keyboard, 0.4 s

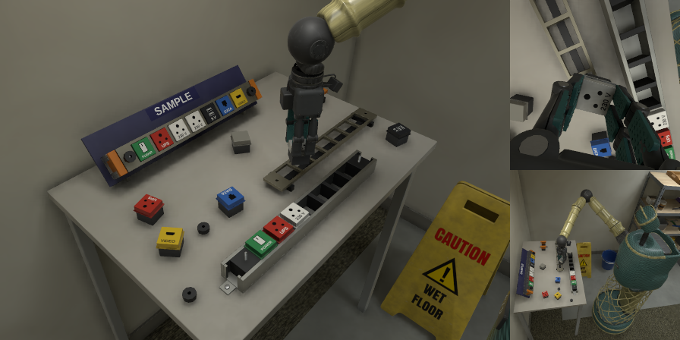R 109 551 742, 0 100 -1, 16 -1 -99, 42. Base. Camera 1523, 1 65 76, 100 -2 0

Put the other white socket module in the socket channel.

> d13 f1 s84 q28 x6
